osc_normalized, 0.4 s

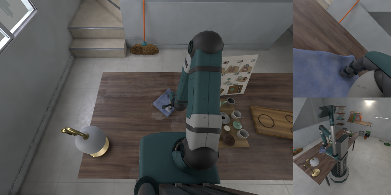R 444 -3 24, 5 -1 -100, 100 -4 5, 93, tips 15 -8 122, 20 95 127, 3 106 126. Base. Head 0 60. Camera 6 173 848, 50 0 -87, 0 -100 0

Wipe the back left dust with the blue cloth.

[-0.023, 0.614, 0.019, 0.015, -0.080, 0.397, -0.95, 0.000, 0.000, 0.000, 0.004, 0.012, -0.007, 0.012, 0.003, -0.001, 0.000, 0.000, 0.000, 0.000, 0.000]
